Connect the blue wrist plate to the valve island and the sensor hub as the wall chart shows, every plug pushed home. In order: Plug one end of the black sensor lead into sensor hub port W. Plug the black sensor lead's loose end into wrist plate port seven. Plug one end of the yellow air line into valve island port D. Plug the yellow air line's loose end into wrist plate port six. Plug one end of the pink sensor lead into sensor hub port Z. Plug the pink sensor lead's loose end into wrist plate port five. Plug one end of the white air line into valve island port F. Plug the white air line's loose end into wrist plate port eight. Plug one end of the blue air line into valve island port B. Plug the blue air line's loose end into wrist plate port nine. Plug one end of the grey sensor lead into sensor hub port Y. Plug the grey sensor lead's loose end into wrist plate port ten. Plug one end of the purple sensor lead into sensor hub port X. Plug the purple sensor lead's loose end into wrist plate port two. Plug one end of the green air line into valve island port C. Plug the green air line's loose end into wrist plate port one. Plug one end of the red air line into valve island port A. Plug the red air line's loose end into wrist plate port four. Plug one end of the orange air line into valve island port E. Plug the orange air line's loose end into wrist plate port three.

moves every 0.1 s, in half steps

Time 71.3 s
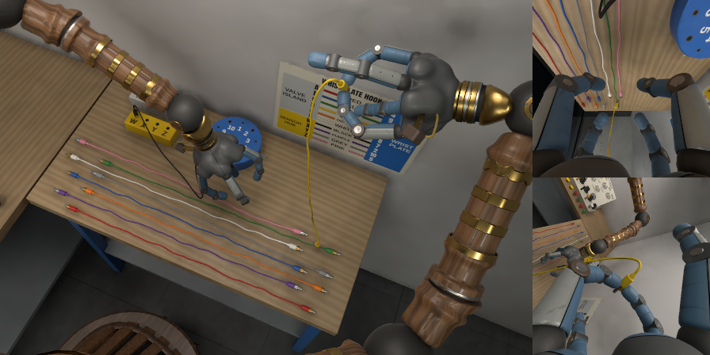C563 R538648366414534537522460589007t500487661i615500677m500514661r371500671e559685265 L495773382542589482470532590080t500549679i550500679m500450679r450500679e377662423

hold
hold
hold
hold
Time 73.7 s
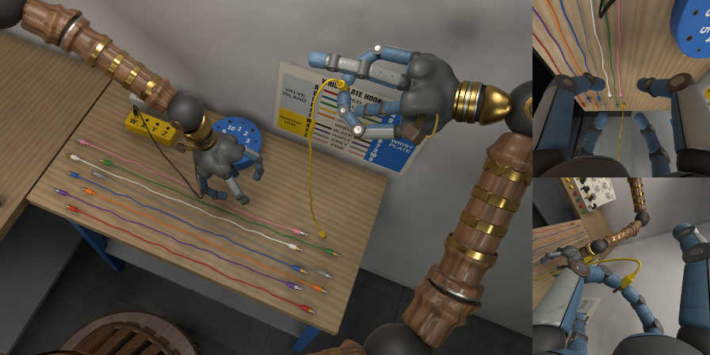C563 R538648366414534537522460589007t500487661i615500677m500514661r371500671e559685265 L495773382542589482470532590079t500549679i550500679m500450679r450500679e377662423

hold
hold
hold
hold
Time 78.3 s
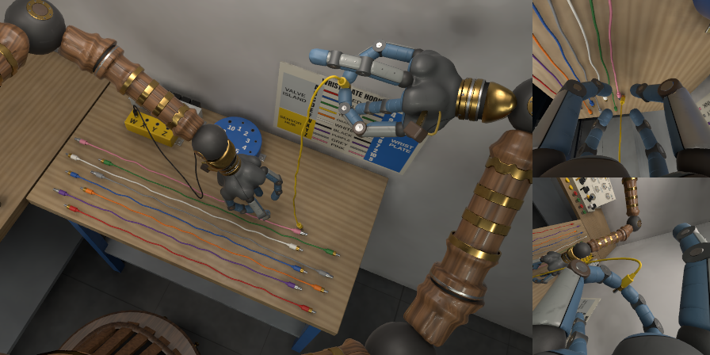C563 R538647366414534537522460589007t500487661i615500677m500514661r371500671e559684265 L513786375545589489474525593052t500536678i535500678m500464678r464500678e393672417

L566552468513502493500t500497500i497500500m500504500r504500500
L570546468511502493500t500496499i494500498m500505498r506500498
L574536468t500493497i488500495m500511495r511500495
L574528470t500498501i498500501m500501501r501500501
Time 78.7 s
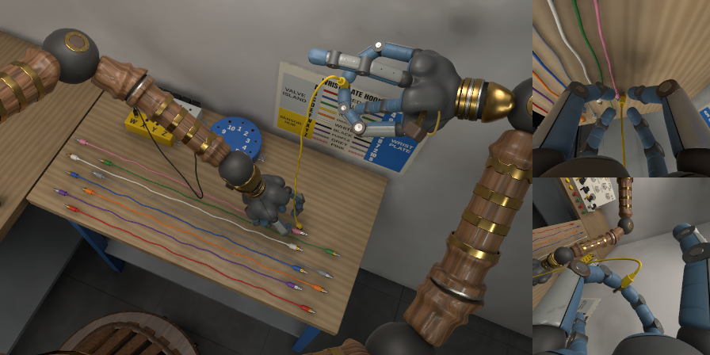C563 R538647366414534537522460589007t500487661i615500677m500514661r371500671e559684265 L529796368547588493476520595034t500528676i524500675m500474674r475500675e409682407

R496498500 L557520479502500498500t500495502m500503503r503500503
L536516488t500501503i502500504m500502504r497500504e540514468
Rt500508495m499487490 L517512496t500497501i498500501m500502501r502500501e522510480
L504510500t500499500i499500500e514510488
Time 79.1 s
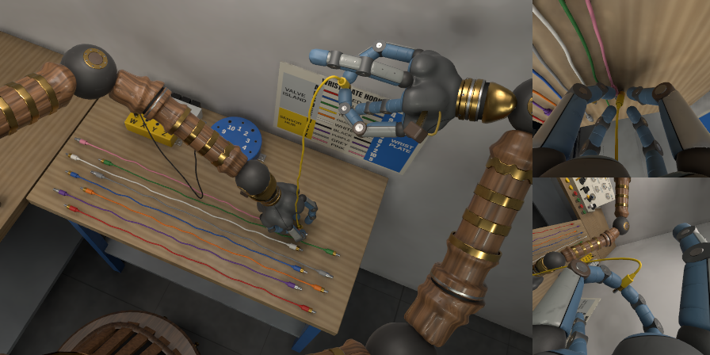C563 R538647366414534537522460589007t500487662i615500677m500514661r371500671e559684266 L537801366547588494476519595032t500526679i526500679m500474679r473500679e418686401

Lt500494498i493500497m500507497r508500497
L498500500t500498500i498500500m500502500r502500500
L498498498t500497498i496500498m500504498r504500498
Lt500493497i490500496m500509496r509500496
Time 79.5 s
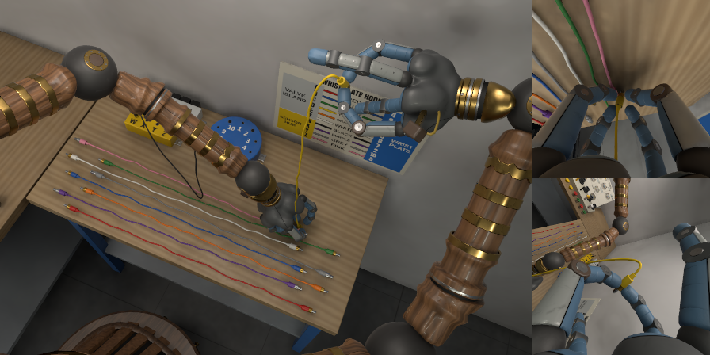C563 R538647366414534537522460589007t500487662i615500677m500514661r371500671e559684266 L537801366548588494476519595023t500522677i522500677m500479677r478500677e418686400

Lt500497501i497500501m500502501r502500501
hold
Lt500499502i501500503m500499503r499500503
Lt500496500i497500501m500503501r503500501
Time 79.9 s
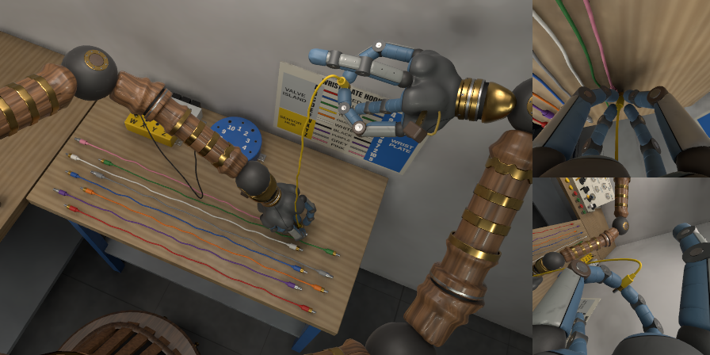C563 R538647366414534537523460589007t500487662i615500677m500514661r371500671e559684266 L537801366548588494476519595018t500518679i519500679m500481679r480500679e418686400

Lt500495500i495500500m500504500r504500500
Lt500495500i494500500m500505500r505500500
Lt500497500i494500500m500505500r505500500
Lt500501500i500500499m500500499r505500500
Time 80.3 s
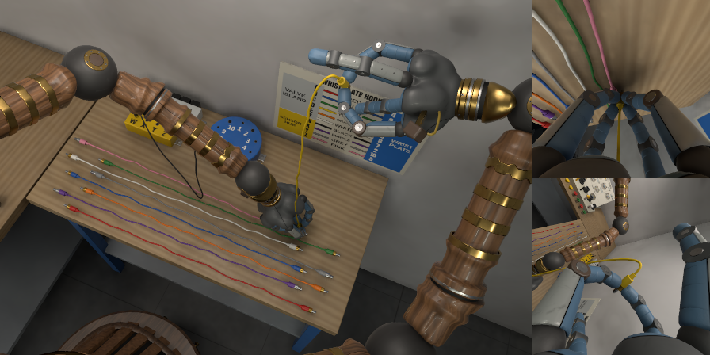C563 R538647366414534537522460589007t500487662i615500677m500514661r371500671e559684266 L537801366548588494476519595012t500515680i515500680m500483680r484500680e418686400

Lt500496498i494500497m500506497r505500498
Lt500490494i486500491m500514492r512499492
Lt500487493i482500490m500517491r515499490
hold
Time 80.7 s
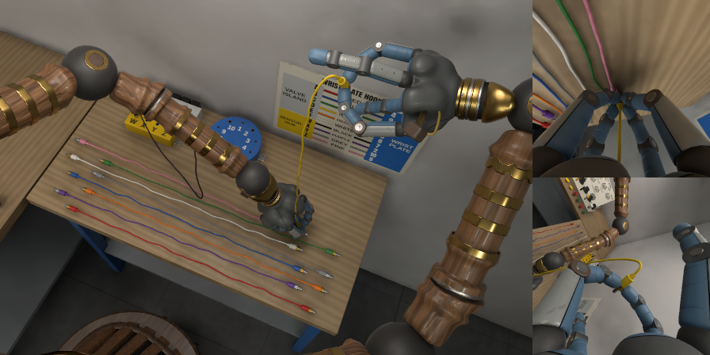C563 R538647366414534537523460589007t500487662i615500677m500514661r371500671e559684266 L537801366548588494476519595008t500513678i514500679m500485679r486500678e418686400

Lt500489494
Lr514500491
hold
hold
hold
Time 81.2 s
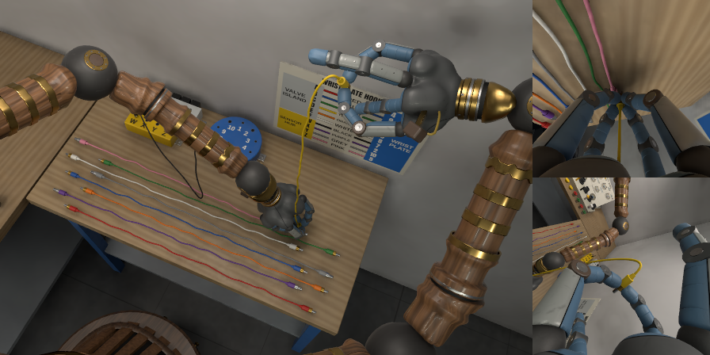C563 R538647366414534537522460589007t500487662i615500677m500514661r371500671e559684266 L537801366548588494476519595008t500513678i514499679m500485679r486500678e418686400

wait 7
Li484502491m501515492r514500492
hold
hold
hold
hold
Rt500508494m501487491
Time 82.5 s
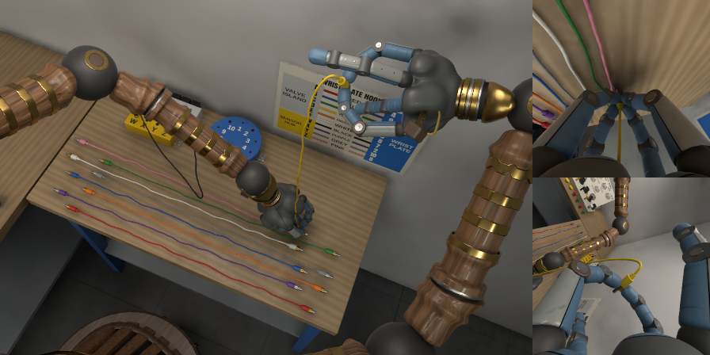C563 R538647366414534537522460589007t500487662i615500677m500514661r371500671e559684266 L537801366548588494476519595008t500513679i514500679m500485679r486500678e418686400

hold
hold
hold
hold
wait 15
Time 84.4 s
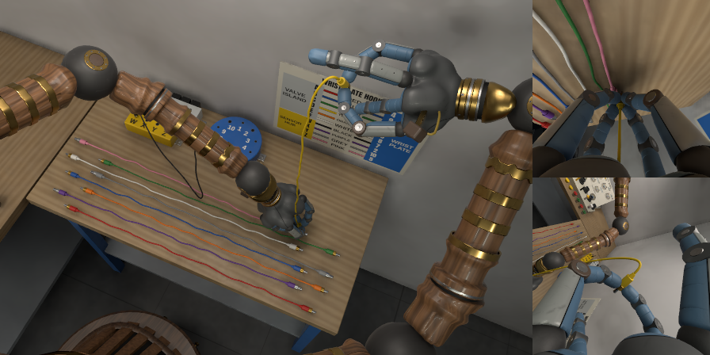C563 R538647366414534537522460589007t500487662i615500677m501514662r371500671e559684266 L537801366548588494476519595008t500513679i514500679m500485679r486500678e418686400

Rm499487490
hold
hold
hold
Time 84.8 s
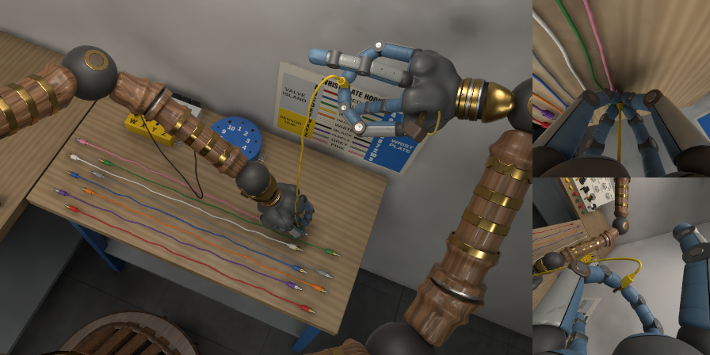C563 R538647366414534537522460589007t500487662i615500677m500514662r371500671e559684266 L537801366548588494476519595008t500513679i514500679m500485679r486500678e418686400

hold
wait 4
L485474504i483502490m502514492r514501492
L475446509
L464424514t501488493i482502489m502515491r515501491
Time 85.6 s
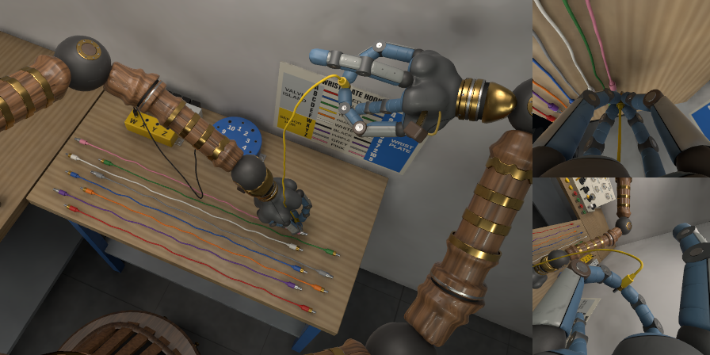C563 R538647366414534537523460589007t500487662i615500677m500514662r371500671e559684266 L534793368548588494476519595008t500513679i514500679m501485678r486501678e415683403

L456412517t501487492i480502488m502517490r517501490e465440538
L449410526500498502500t501485491i478502486m502519488r519501488e459432539
R494502499 L443416536t501484491i477502486m502520488r520501488e449438538
R488522499500502502500 L438430545498498504500e443444536
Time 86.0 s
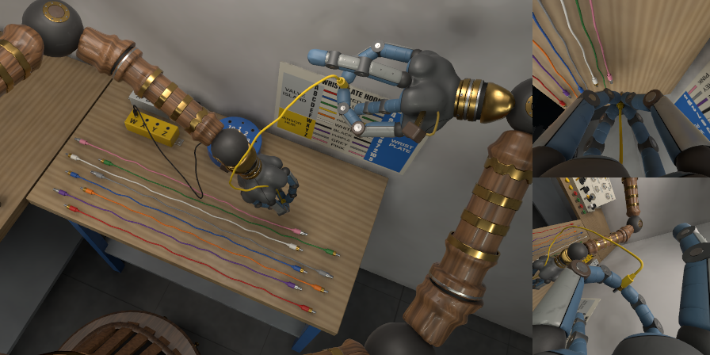C563 R537647366414534537523460589007t500487662i616500677m500514662r371500671e559684266 L523775374548588495475519595008t500513679i514500679m501486678r487501678e404669413

R480546500498506504500 L433444557498496504500t501485491e438450533
R472568501495508507500 L428462564499494506500e436458529
R466582500495510507500 L425476570499494506500e435466525
R464588500495510507500 L425486574497494506500e437470521
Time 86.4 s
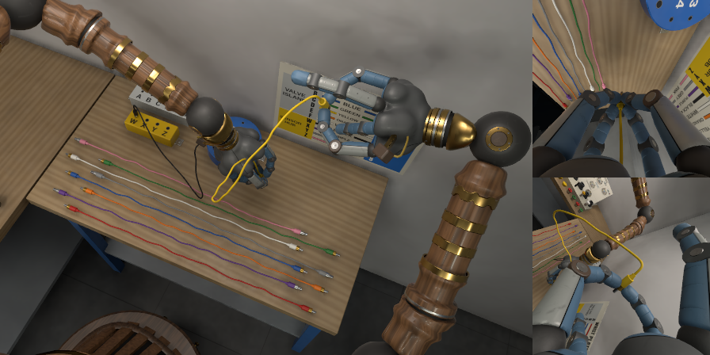C563 R531664367415531542531465588007t500487662i615500677m500514662r371500671e554698260 L507767389545589497470519594008t500513679i514500679m501486678r487501678e388659420

R466588500493510507500 L425492576497494508500
R466590502493510509500e462574477 L425494574497494508500
R466588502495510509500e459570475 L427494576499492506500
R464590500495510507500e454570478 L427496576499492506500t501487492i480502488m501516491r517501490
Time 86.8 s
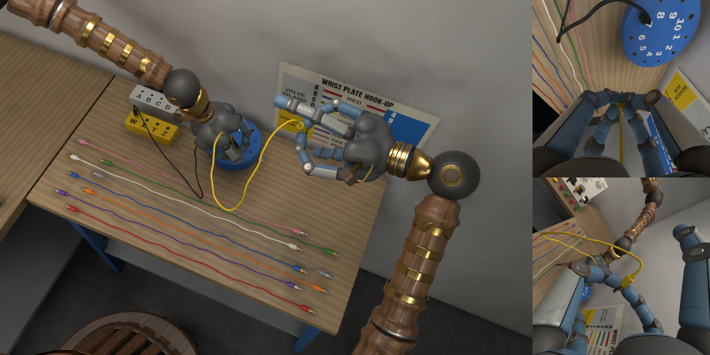C563 R524684368416527548540471587007t500487662i615500677m500514662r371500671e546716254 L491766406541591498464518591008t500513679i514500679m501486678r487501678e373653424

R464588500493510507500e452568480 L427496574499492506500t501489493i483502490m501513493r513501492
R464588500493510507500e450564482 L427494576499492506500t501488493i482502490m501514493r514501492
R466590500493510507500e446562482 L427494574497494506500t501488493i483502490m501513493r513501492
R466588500493508507500e444558483 L427494574497494506500t501488493
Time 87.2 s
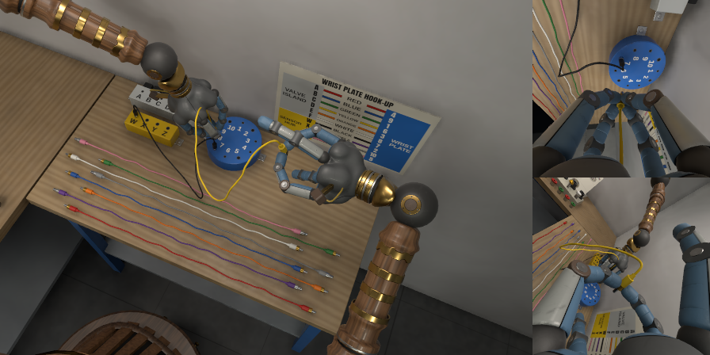C563 R517705368418524553549478585007t500487662i615500677m500514662r371500671e533732248 L475765423537593499458518589008t500513678i514500679m501485679r486501678e358650425

R466588500493508507500e439556485 L427494574499492508500t501488493
R466590500493510507500e437554485 L429494574499492508500
R466588500493510507500e433552486 L429494574499494506500
R466588500493510507500e431548490 L429496574499494506500
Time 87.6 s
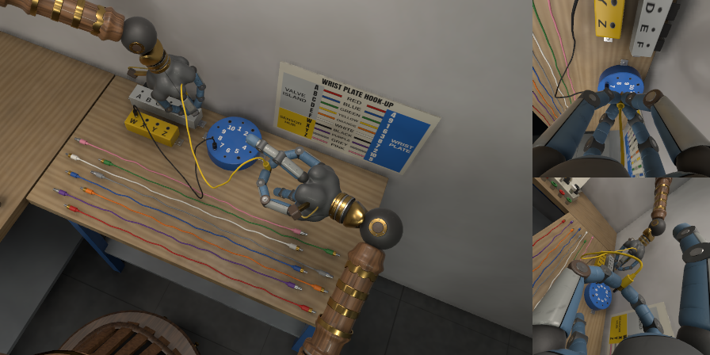C563 R509725369421521558556486581007t500487662i615500677m500514662r371500671e517746244 L459764440533594500453517587008t500513678i514500679m500485679r486501678e346648424

R464588500493510507500e430544492 L429500574499492506500
R466590500493510507500e428540494 L431514572499490508500
R468588500493510507500e426538497 L437528571499488510500
R468588500493510507500e425534501 L448548564499486512500
